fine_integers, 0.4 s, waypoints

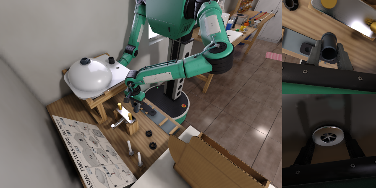R 694 -122 293, 44 6 90, 13 -99 0, 62. L 592 236 139, 1 0 -100, 30 -95 0, 30. Base. Camera 879 667 751, -43 -56 -70, -76 65 -5
69358,-12178,29283,-6822,-432,-29389,6194,59179,23607,13921,31023,4716,77,3008,0,0,0

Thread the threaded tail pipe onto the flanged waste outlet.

69393,-12056,29664,-6805,-424,-29380,4976,60948,18360,23360,29798,9888,69,2003,1,3,-2
